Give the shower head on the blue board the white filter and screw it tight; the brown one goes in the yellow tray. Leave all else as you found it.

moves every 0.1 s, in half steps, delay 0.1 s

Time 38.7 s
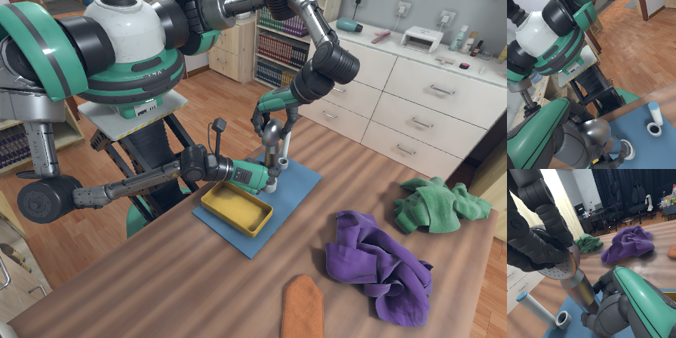C545 R515623377549551570582500443013t513527624i515567625m506544564r491541557l479540552e389619343 L515591378501600500586499449025t513475624i522436626m505435625r488434622l472440609e518533442

R498500500500514500500 L498498498500450502500e521516539
R498500500498518500500t508538483r500501499l500501499e494518531 L498498498500436500500t512457481e527524557
R500502502498524500500t509536484 L498498500500416500500e533528578
R499500504500530500500 L500498498500400500500
R497500504500532500500t508536484i508455476r500501500 L500498498500390502500
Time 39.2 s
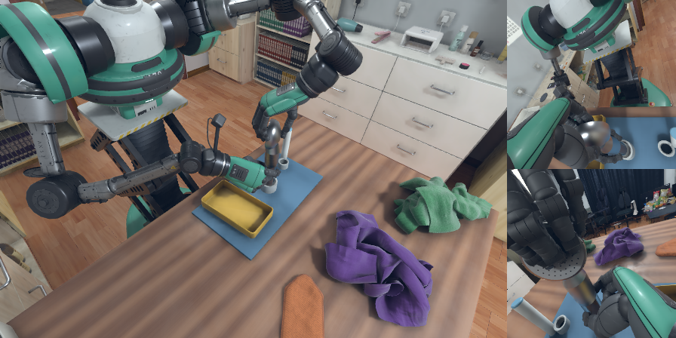C545 R515623377558552563574500432013t513529623i516568626m506545563r490542556l478541551e388624351 L514591377501600500600499499025t511475624i520436625m505435625r487433622l472440609e524538454

R497498504500532500500 L498498498498390502500e500478602
R497498504498532500500 L498498498498390500500i501525490r500504499
R497498504498532500500e500514561 L500496498498390500500
R497500504500530500500e504508542 L500498498498396500500
R497500504500526500500e507504528 L500496498498404500500t503458480r501505498
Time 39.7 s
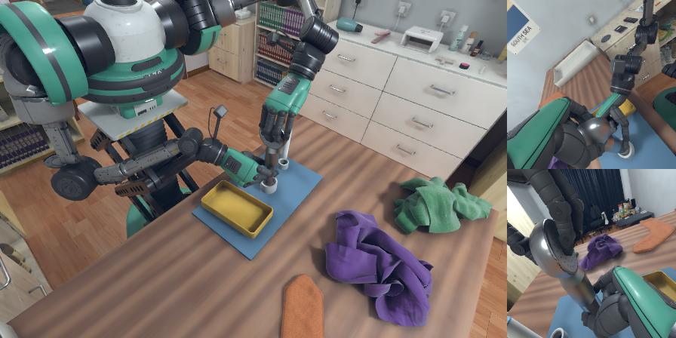C545 R515623377573552544551500414013t514528623i516568626m506545563r490543556l478542551e388630369 L515591377501600501554499584025t518475624i522435626m505436625r487437621l472440609e524532477

R497500504500524500500e508504522 L500496498500410500500
R497500504500524500500e511502516 L500496498500416500500
R497498504500522500500e513502515 L500496498500420498500
R499498504500522500500e514500511 L502496500500422498500e418406449
R499500504500520500500e516500509 L504496503500424500500e447446459
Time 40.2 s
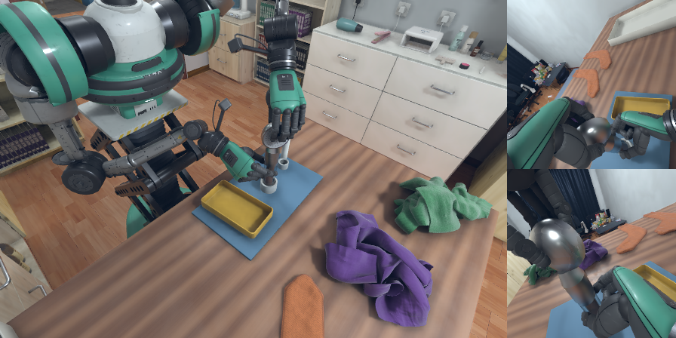C545 R515623377581552526531500405013t514528623i516568626m506545563r490543556l478542551e390631375 L515591376500600500477500597025t518475624i523435626m505435625r488436621l472440609e509508477

R499498504500520500500e517500507 L504496501500424500500e480482465
R499500504500524500500e521500506 L504498501500414500500e506506458
R499500504500528500500t508536484i508456476e529498506 L504498499500400500500t502458480e523522446
R499500506500530500500e535496507 L504498499500392498500e532538431
R499500506502530500500 L502498500500390498500e524538419
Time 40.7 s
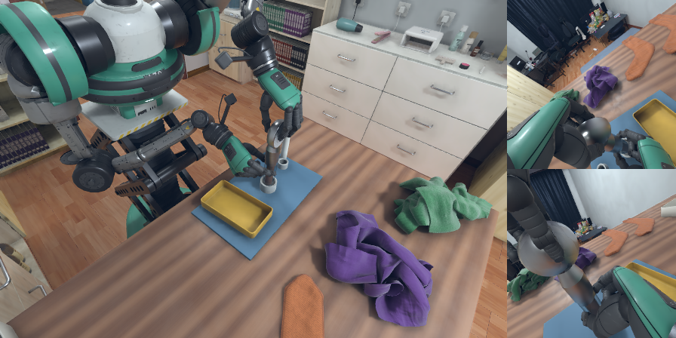C545 R515622378585551508510500400013t514528623i516568626m506545563r490543556l478542551e396630376 L516591376500600500415500553025t517474624i523435626m505435625r488436622l472440609e505504466

R499498506502530500500i508457478 L501498504502390500500
R499498506500530502500e536494524 L501496504502390500500
R499500506500530502500i508456477e543490509 L499496504502390498500e490528418
R499500504502530500500e546488503 L499498504502390498500
R501500504502528500500e546486503 L501498504500390500500
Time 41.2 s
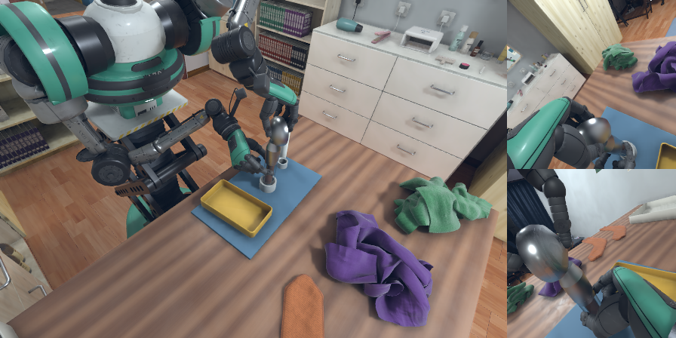C545 R515622378584551484482499402014t515528623i515568625m506545563r490543556l478542551e406629381 L516590377501600500410500457025t517474624i523435626m505435625r488436622l472440609e506511444

R501500506502528500500e548484506 L499498504500390500500
R501498506500526500500e542484506 L497496504502406500500
R501498504500520500500e534486505 L497496504502428500500
R500500502502512500500 L500498502500456500500
R500500502 L500498502500482500500
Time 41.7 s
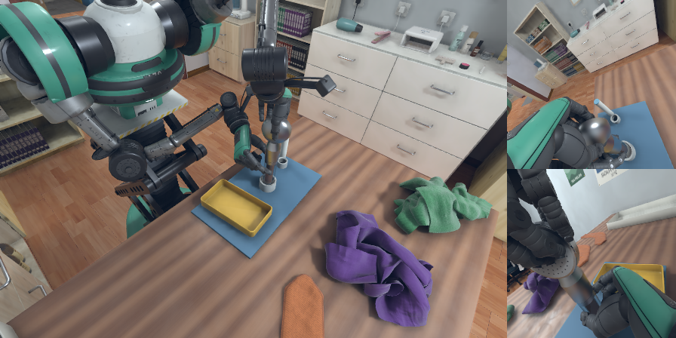C545 R515622378578551465459499409014t515528623i516568626m506545563r490543556l478542551e417625382 L516590378501600500475500403025t517474624i523435626m505435625r488436622l472440609e505519432

hold
Lt502458481
Rt506533487i507460480
R500500500500498500500t503516496i502480494e502498492 L500498500500502500500
Rt500499500i500501500e503498484 L500498500500506500500
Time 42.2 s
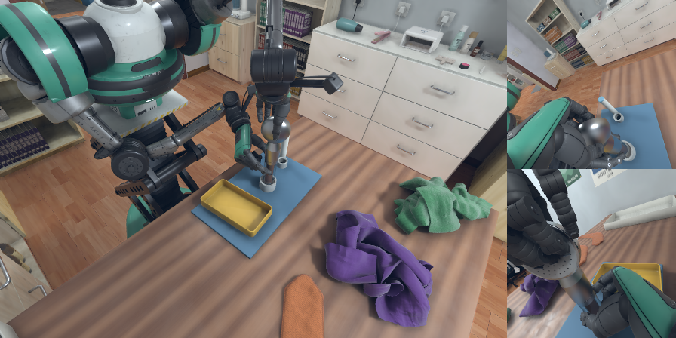C545 R515622378578552464458500409014t515527624i516567625m506545563r490543556l478542551e418624383 L516590378501600500483500402025t516474624i523435626m505435625r488436622l472440609e505519432

R500500502500498500500 L500498500500508500500
Rt500500499i501502500e506496483 L498498500500508500500
R498498500500496500500t500499500i500501500 L498496500500518500500
R496498497500490500500t500497500i500503500e496500469 L498496500500536500500
R494498499500484500500t500491500i500508500m500499505r500499502l500499503e489502455 L498498500500562500500
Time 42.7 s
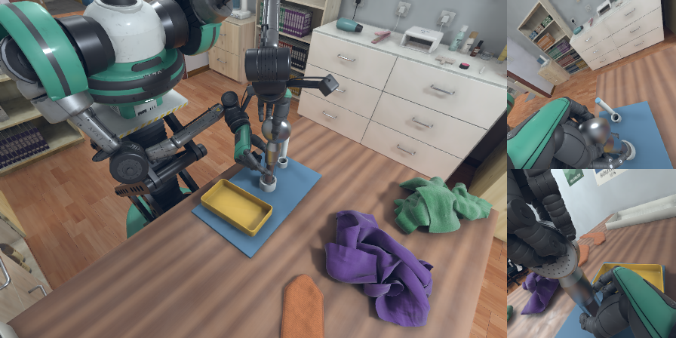C545 R515622378579552466461500408019t515524624i516571626m506545563r490543556l478542551e418624379 L516590377500600500471500404025t516474624i523435626m505435625r488436622l472440609e505519432

R493498496500478500500i500507500m500498507r500498506 L498498500500588500500
R493498496500472500500t500495501i500502500m500499507r500499504l501498506 L498498498500600500500
R493500496500472500500t500499501m500500506l501499503 L496498497500604500500
R495498497500472500500i499499500r500500502 L496498499500604500500e517478569
R497498495500472500500t500501500l500500502 L496498499500606500500
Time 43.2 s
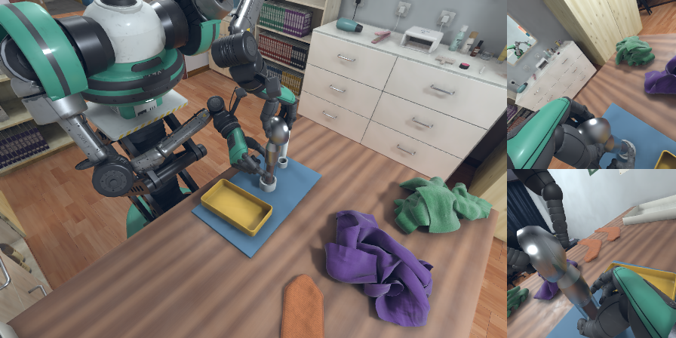C545 R514622378584552484482500402029t515516625i516576626m506543572r490541561l479540556e412625368 L516590377500600500409500458025t516474624i523435626m505435625r488436622l472440609e507513443

R499498496500474500500m500500501r500500502 L496498499500606500500e525496587
R499500496500474500500r500500502 L496498499500604500500
R499500496500472498500r500500502l500500502 L498496500500604502500e532524596
R499500496500472500500r500500502 L498496500500604502500
R501498494500474500500 L498498500498604502500e529546591
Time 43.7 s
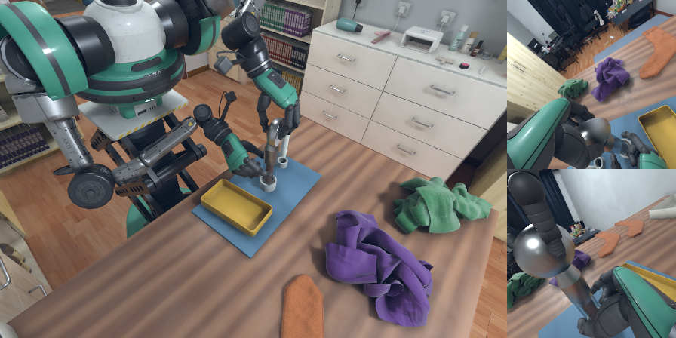C545 R513622378585552506507500400028t515517624i515577626m506543574r490541564l478539559e403624358 L515590376500600501415500552025t516474624i523435626m505435625r488436622l472440609e514514466

R501498494500474500500r500499501 L498498502498602502500
R499498496500474500500r500499501 L498498502498596502500
R499498496500476500500l501500500 L500498500498590502500
R501498496500476498500 L500498500498588502500e530582524
R501500496500476500500 L500498500500588502500e534598503
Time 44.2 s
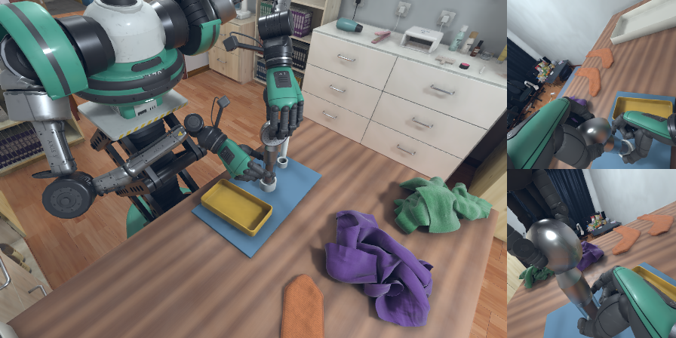C545 R513622377582552526530500405028t515517624i515577626m506543574r490540566l479539559e397621348 L514590377501600500488500599025t516474624i523435626m505435625r488436622l472440609e521528484

R501500496500476500500e492490480 L504500503500590502500e530592484
R501498494500476500500e485474462 L504500503500596502500
R501500494500474500500 L500500502500602502500
R501498494500472500500 L498498502500606502500
R499502496500472500500 L498502502502606500500
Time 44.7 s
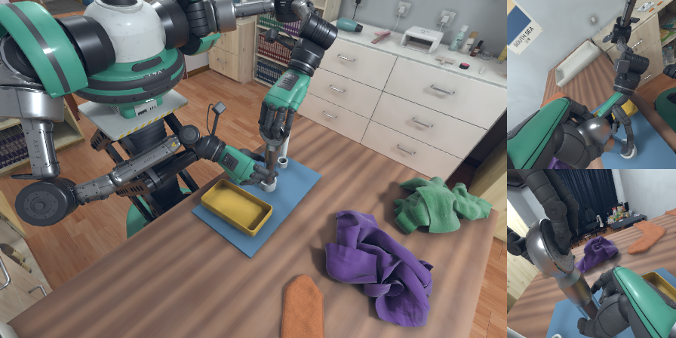C545 R514622377573552544551500414028t515517624i515577626m506543574r490540566l479539559e393615338 L514590377501600500569499572025t516474624i523435626m505435625r488436622l472440609e527546478

R501498496500472500500 L500498502500606500500e499512404
R501500496500472500500 L500498502500606500500
R503498496500472500500 L502498502502606500500t501458481i497526490m500512496r501507497e482490398
R503498496500474500500 L500498500502606500500
R503498496500474500500 L500498500502604498500e471484411
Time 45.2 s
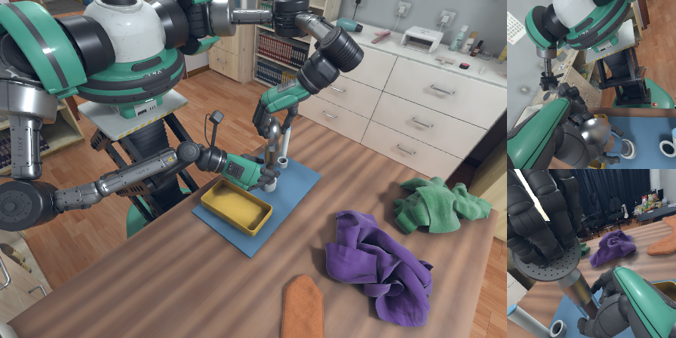C545 R514622377560552561571500430028t515517624i515577626m506543574r490540566l479539559e391607329 L515590378500600499599499484025t516474624i522435626m505435626r488435621l472440609e526549454

R502500498500474500500 L500500500502602498500e466462426
R502498498500478500500 L502498500502586498500e462432447
R502498500500482500500 L504496503502564498500e465430462
L504494503500538498500
hold
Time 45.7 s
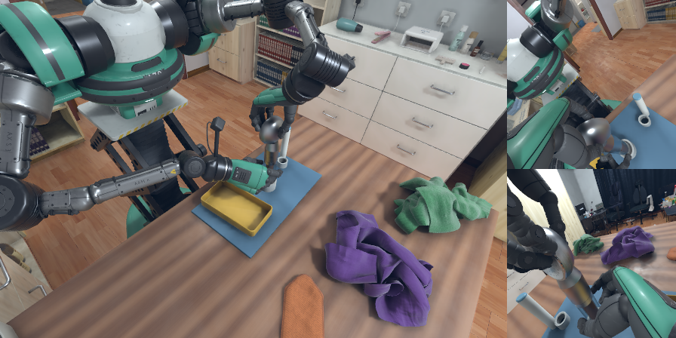C545 R514622376547552571584500445028t515517624i515577626m506543574r490540566l479539559e393597321 L515590378501600500560500420025t515474624i522435626m505435626r489435621l472440609e518538437

L500498500500502500500
hold
hold
hold
L498498502
R500498502 L498498502
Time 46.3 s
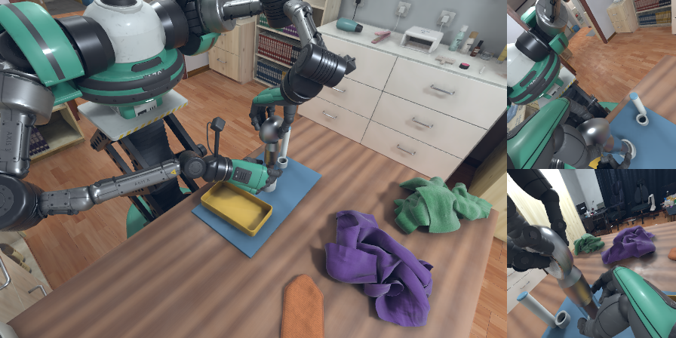C545 R514622376547552571584500445028t515517624i515577626m506543574r490540566l479539559e393596321 L515590378501600500558500419025t515474624i522435626m505435626r489435621l472440609e517537436

Lt502459481i498526489m500513495r500506498
L498496500
Le498494500
hold
Rt500501500i500497500
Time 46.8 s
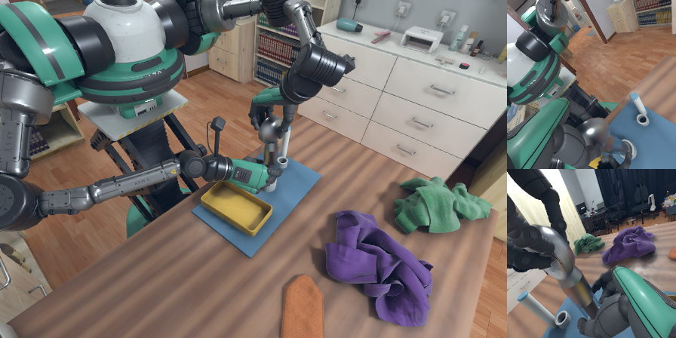C545 R514622377547552571584500445028t515517624i515577626m506543574r490540566l479539559e393596321 L515590378501600500558500419025t515474624i518435626m504435626r488436621l472440609e517536436

R500500502t500505500i500494500 L500500500500498500500
R500498502502500500500i500494500 L502500500500494500500
R502498502t500505500i500493500 L502498500500492502500
Rt500504500i500493500
R500500502500502500500t500504500i500493500 L500498500500496500500
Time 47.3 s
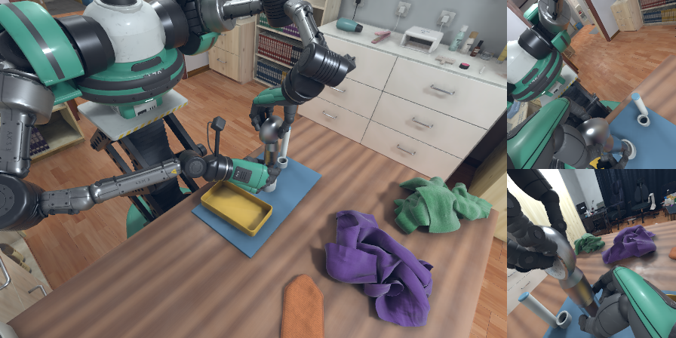C545 R514622377547551572584501445019t515522624i515569626m506543574r490540566l479539559e393596321 L515590378500600500561500421025t515474624i518435626m504435626r488436621l472440609e517537436

Rt500501500i500498499 L500498500500496500500
R498500502500502500500t501512497i502486496m500500499r500500499 L500498502498490500500
R498500502500504500500t502527491i505470488m500500497r500500497l500500498 L498496502498482500500
R498500502498510500500t504540483i508458479 L498496502500466500500e507494516
R498500502500514500500t505539483i509458478m500500497r500500497l501500497 L498498500500446500500
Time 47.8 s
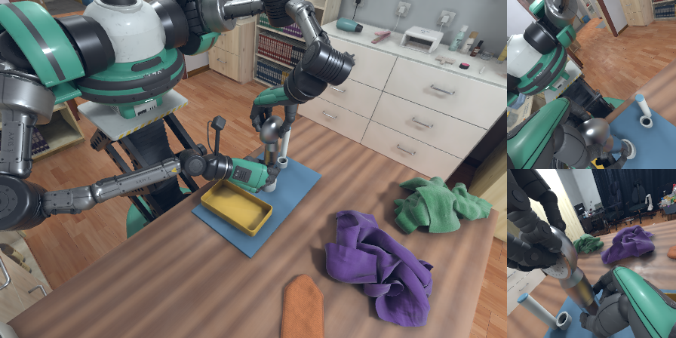C545 R514622377549551571582500443014t515526624i515567625m506543572r490540564l479539558e393598322 L515590378500600500569500428025t515474624i518435626m504435626r488436621l472440609e518537438

R496500501500520500500t505539482i509458477m500500497r500500497 L498498500498424500500
R495502503500526500500m500500497r500500497l501500498e493524517 L498500502498404500500e527496571
R497500504500528500500m500500497r500500497l500500498e496544532 L500498502500392502500e531506590
R497498504500530500500t505537483i509457477m500500497r500500497l500500498 L498496502500388502500e532520602
R495500503500530500500 L498498502500388500500
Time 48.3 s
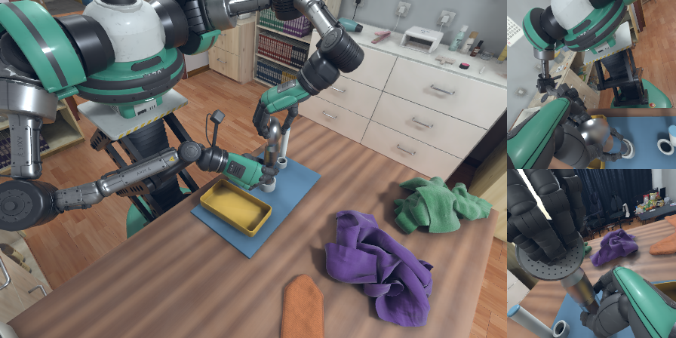C545 R514622377562551559569501427013t515528624i515568625m507543567r490540560l479540554e392606328 L515590378500600501600500500025t515474624i518435626m504435626r488436621l472440609e523537452

R497498504500530500500m500500497r500501498l500501498 L498496500498388500500
R497500504500530500500 L498496500498390500500t502459482r501506498e495478597
R495500503500528500500 L498498500498390498500
R495500503500526500500m500501499r499501499l500501499 L498496498498396498500e476452567
R495500503500526500500 L498498498498404500500
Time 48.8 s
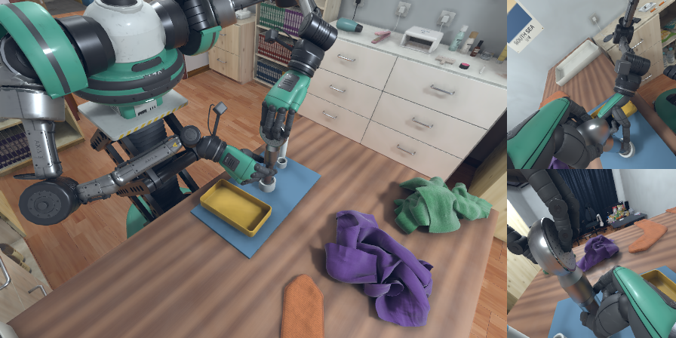C545 R514622378576551540547500412013t515527624i515567625m507543564r491541557l479541552e393617340 L514590378500600501552499585025t514474624i518435626m504435626r488436621l472440609e525535477

R498500502500524500500 L498498498498412500500e463428523
R498502502500522500500m500501499r500501499l500501499 L500498500500418498500
R497500504500520500500e518512524 L500498500500424498500
R497500504500520500500 L500498500500424500500e466444479
R498500502500520500500 L500498500502420500500e489478475
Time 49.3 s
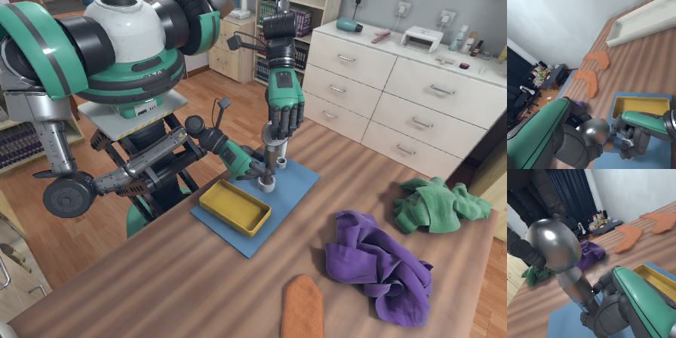C545 R514622378582551524528500404014t515527624i515567625m507545562r490542556l478542551e397622349 L514590377500600500479500598025t514474624i518435626m504435626r488436621l472440609e514516482

R499500504500522502500 L502498498502416498500e505500464
R499500504500524502500 L502498498500408498500e513510447
R499502504502526500500 L502500498500396500500
R499500504502528500500 L502498498500390500500
R499500504500530500500 L502498498502388498500
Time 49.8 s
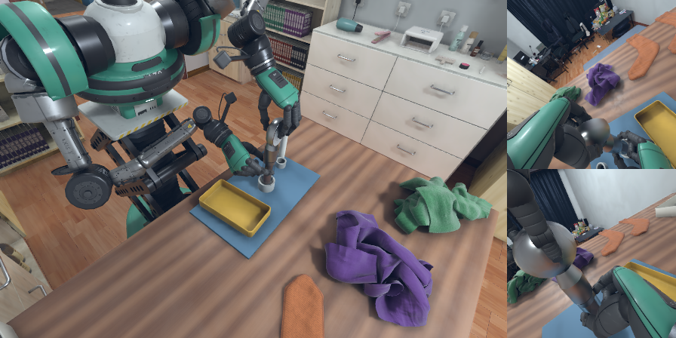C545 R514623378585552506507500400014t515527624i515567625m507545562r490542556l478542551e402625357 L515590377499600499412500548025t514474624i518435626m504435626r488435622l472440609e514514470

R499502504500530500500 L502498500502388498500e462482394
R499502504500528500500 L504498503502390498500
R501502506500528500500 L504498503502390498500
R501502506500530500500 L502498502502388498500e493534423
R501502506502528500500e537492530 L502498502502388498500
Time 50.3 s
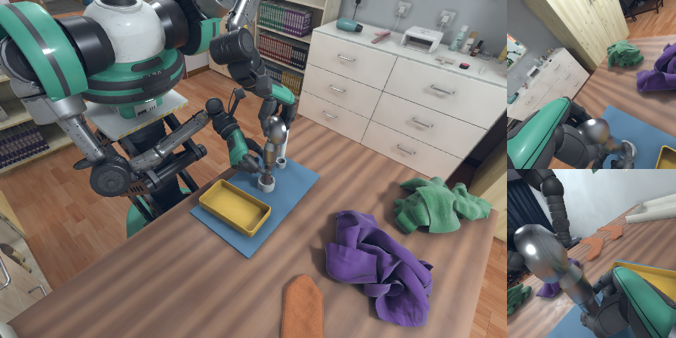C545 R514623378584551483480500402014t515527624i515567625m507545562r490542556l478542551e410626369 L515590377500600499413500450025t514474624i518435626m504435626r488436621l472440609e506511445

R501502506502528502500e544486517 L502500502500390500500
R503502505502524502500e543484511 L502500502500406500500
R503502507500518500500e533486509 L502500502500428500500
R501502506500512500500 L499498504502446500500e476492477
L499494504500456500500e450466474
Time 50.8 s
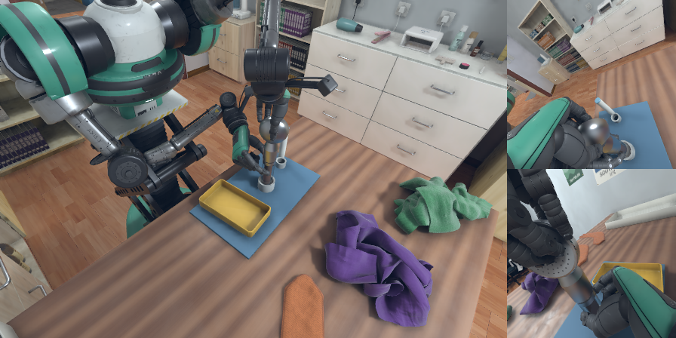C545 R514623378578551465459500409014t515528623i515568625m507545562r490542556l478542551e419623374 L515590377500600500480500402025t514474624i518435626m504435626r488436621l472440609e506520433

L502490500498466498500e450466476
L502488500498476500500e461476482
L502490500500486500500e476486489
L500496502500494500500e491496494
Lt502459481m500513494r500505498
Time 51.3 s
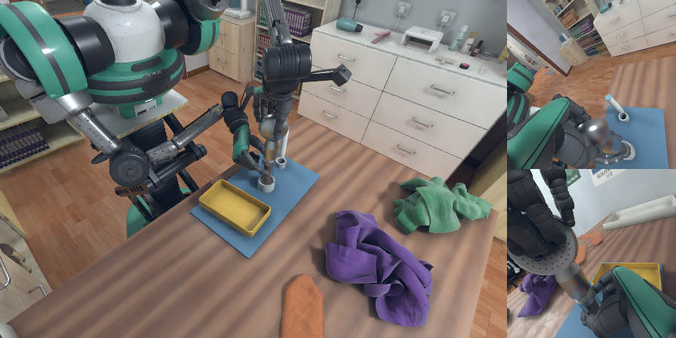C545 R514623378578551463458500409014t515528623i515568625m507545562r490542556l478542551e420622375 L515588378501600500504500400025t514474624i517435626m504435626r488436621l472440609e495513428

L500500500
R500500500500500500500
hold
hold
hold
hold
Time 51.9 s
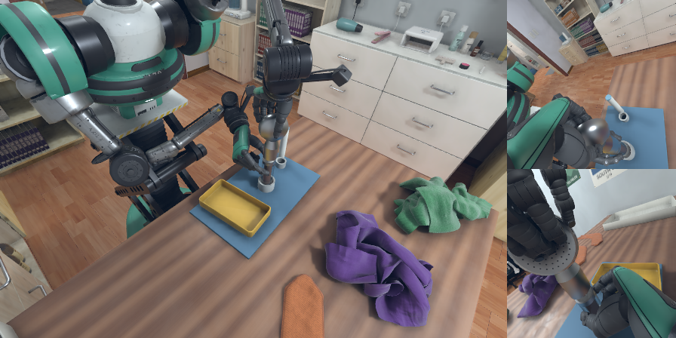C545 R514623378578551463457500410014t515528623i515568625m507545562r490542556l478542551e420622375 L515589377501600500504500400025t514474624i517435626m503435625r487436621l472440609e495513427

R500500500500500500500
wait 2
Lr500504499l499500500
R500500502500498500500t503525491i505469488r500501500 L500494502500502500500t501462484i503524490m501511495
R500500502500492498500t501506499i501492499r500501500e495500485 L500482502500506500500t500467487i503522492m501510496r500503499e507498507
R500502502501486496500t499500500i499501500r500499500e487502475 L498468502500512500500t499471490i502518494m501509497l501500500e511498515
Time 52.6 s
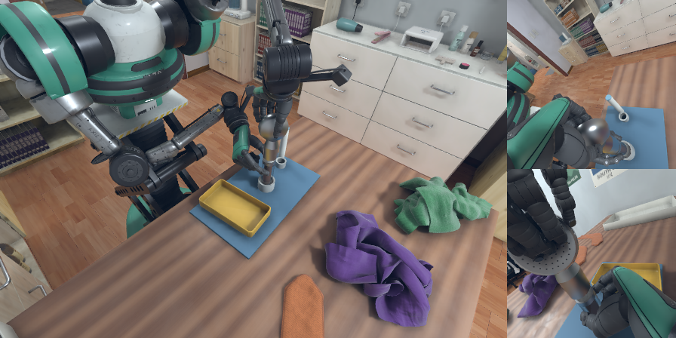C545 R514623378578551464458499409014t516527623i517567626m507545562r490542556l478542551e420622374 L515588378501600500503500400025t514475624i519435626m503435625r487435621l471440609e495513428

R498502498501482494500t499500500i498502500r500499500 L498454500500518500500t499473491i500514495m500508497r501504499e514496519
R498502498501480494500t500499499i499501499e468510477 L503444505500522500500t500475492i500513496r501504499e508488522
R498502498499478494500t500498499i499501499 L518442520500524500500t501476493i500511497
R498500498500476492500t500492500i499505500m500499503r500499502l500499501 L535450538500524500500t501477493m500507497r500504499
R498500498500474492500t499492501i499507500m500499506r500499506l501497503 L552464557500520500500i499510497
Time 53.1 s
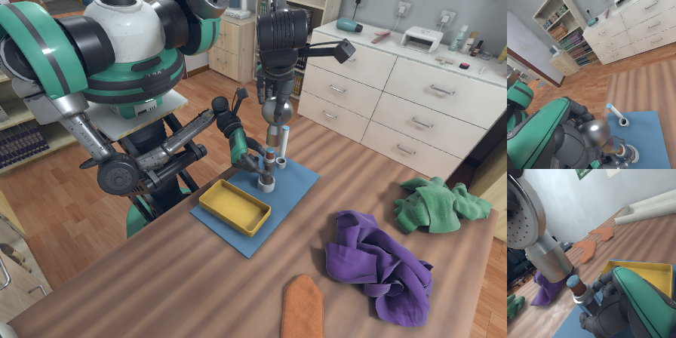C545 R514623378585548477473501404019t516525623i515571625m507545562r490542556l478542551e414624368 L517576379501600500487500401026t512476624i522436626m503435625r487434622l472440609e498510434

R499498496500474492500t500495501l500499503 L564476568500518500500t502478494
R497490495498474491500i500501500m500500506l501498504 L567482573502516500500m501507498e534494574
R495480495498474491500i500498500m500500506r500500502l500499505 L565484572502516500500e534502574
R493468495500474492500t500501500r500500502 L565482572500516500500e524500574
R491460494500476492500r500500502 L565482570500516500500e516498571
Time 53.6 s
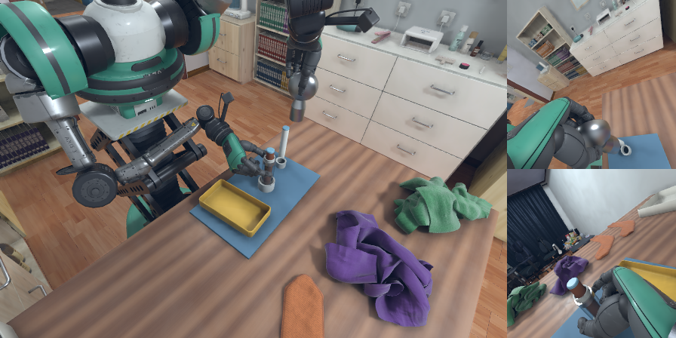C545 R513621378591541498497501400028t515518624i515577625m507544571r490541562l479539556e405623357 L533569397500600500470500405026t513476624i522436626m504435625r487434622l472440609e505507452

R491454492500478492500m500500501r500500502l501500502 L564482568500516498500e511500566
R493456493499480494500r500500502 L555486562500514498500t502478495e511504557
R493468495499482496500 L542490547502510500500e515514546
R495478497499486496500 L529490530500506500500e516516532
R498490498 Le511512516
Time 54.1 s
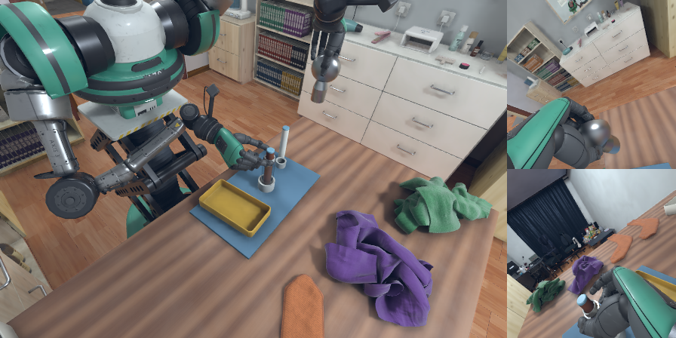C545 R512610377592535516517501401027t515518624i515576625m507544574r490541565l479539560e399620346 L549565413500600500458500409026t513476625i522436626m504435625r487434622l472440609e509508469

R500496500500498498500
L498498500502500498500t503478494
hold
hold
L500500500
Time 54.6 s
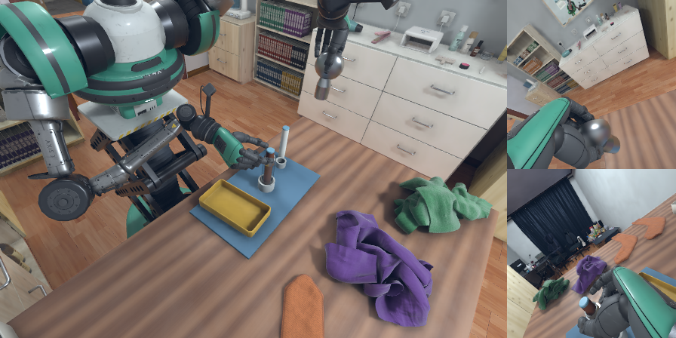C545 R511609377592534519520500402027t515518624i515576625m507544574r490541566l479539560e398619345 L550565415501600500457500410026t514476625i522436626m504435625r487435622l472440609e510509471

R500500498 L502500500
hold
hold
R502500502i501498500
R505498503t500504500i501495500
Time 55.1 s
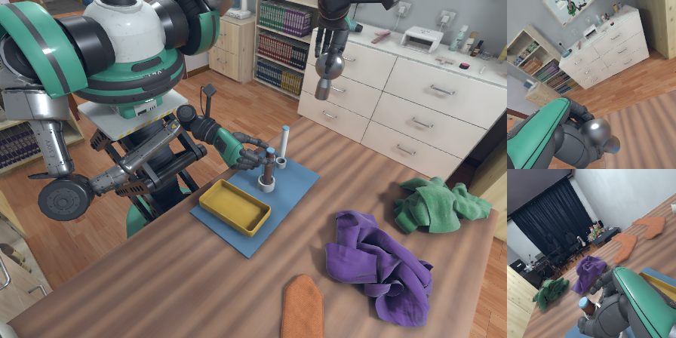C545 R511609377592534519520500402027t515518624i515576625m507544574r490541566l479539560e398619344 L551565415501600500457501410026t515476625i522435626m504435625r487435622l472440609e510509471

R505498503i500495500
R504498503t500504500i500495500
R502498502t500504500i500495500
Ri500495500
Rt500504500i500495500
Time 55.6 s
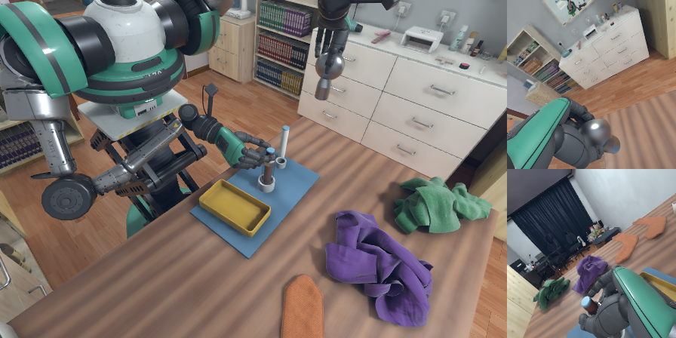C545 R513609377592534519520500402017t515524624i515568626m507544574r490541566l479539560e399619345 L551565415501600500457501410026t515476625i522435626m504435625r487435622l472440609e510509471

Rt500504500i500495500
Rt499504500i500495500
R500496500t499504500i500494500
R498480500t500504500i501494500e508492491
R498462500500496500500t500501500i500498499
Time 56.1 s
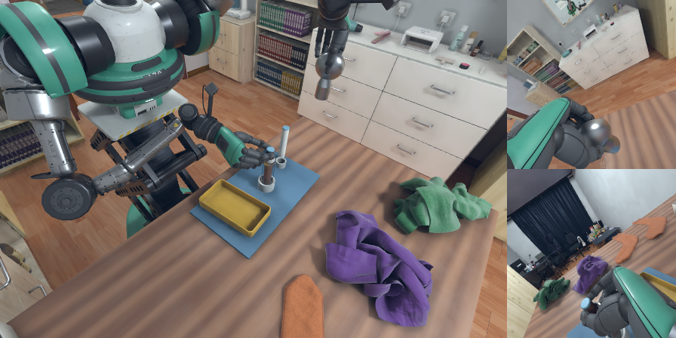C545 R513608377592534519520500402009t515528624i515561626m507544574r490541566l479539560e399619345 L550565415501600500457501410026t515476625i522435626m504435625r487435622l472440609e510509471

R498444498500492500500t501505499i501494498m500500499r500500499l500500499
R500430498500492500500t501509498i501491497m500500497r500500497l500500497
R500422498498492500500l501500497e530482484
R498422500498492500500t501510497i501491497m500500497r500500497e532478482
R498422498500490500500m500500497r500500497l501501497e532478484
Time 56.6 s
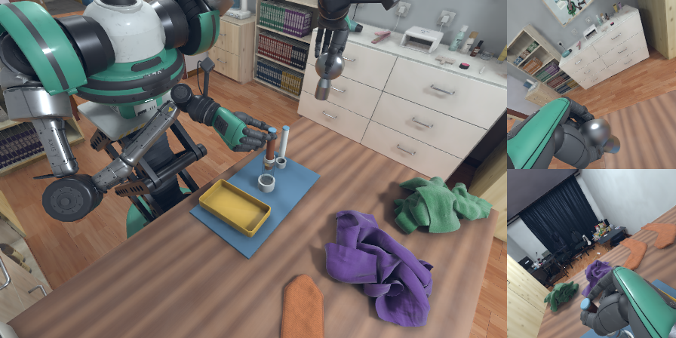C545 R512592377591534525526500404008t515529625i516560625m507544571r490541563l479539557e404616342 L550565415501600500457501410026t515476625i522435626m504435625r487435622l472440609e510509471

R499424496502492502500m500500497e533476486 L500498500
R495438483504496511500t501509498m500500497r500500497l500500498e537474489
R489454471506502520500m500500497l500500498e536474491
R487480463507506528500m500500497r499501497l500500498
R486500456508510532500
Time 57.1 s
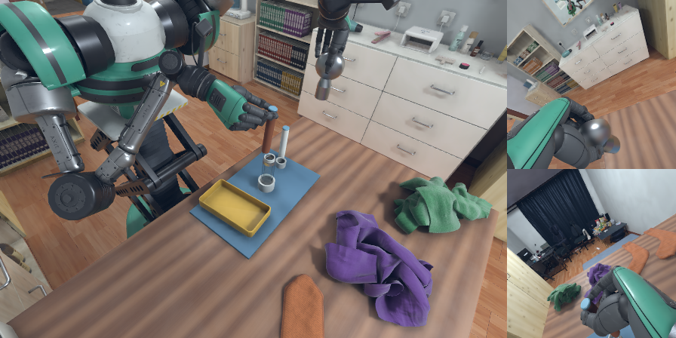C545 R511576373586542529529506404008t515529624i516559625m507544566r490541559l479540553e413609338 L551565415501600500457501410026t515476625i522435626m504435625r487435622l472440609e510509471

R487512454507512534500m500500497l500501499
R487514454507512534500 Lt503478493i499511496m500506498
R488516457509512535500m500501498r500501499l500501499
R489518461509512535500e522474490
R491520465507512534500e514446460
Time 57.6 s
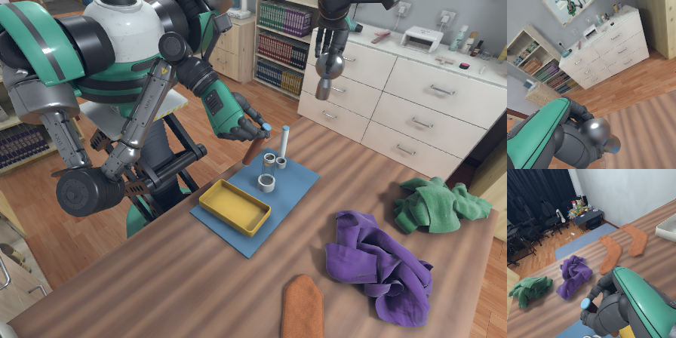C545 R507581361572565525514521403008t515529624i516560625m507545563r490542557l478541552e420605338 L551565415501600500457501410026t516475624i521435626m504435625r487436621l472440609e510509471

R492522468507512534500e500412431
R492526470507512534500e494402429
R491530472509512535500e496414448 Lt500479494i499513496
R495536476509512535500e502430468
R498536481509512535500e510440482
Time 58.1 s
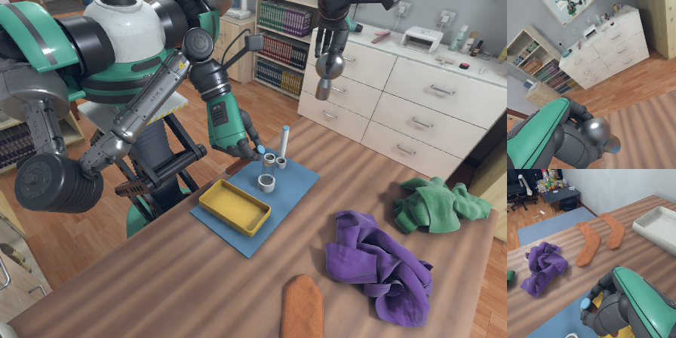C545 R504589352551583524495530405009t515529624i516560625m507545563r490542556l478541551e420585324 L551565415501600500457501410026t516475624i521434626m504435625r487436621l472440609e510509471

R500540488509512535500e514448491
R500546490509512535500e518458500
R501548494509512535500e524466505
R503552496509510535500e527470509
R506554499510510533500e531478517
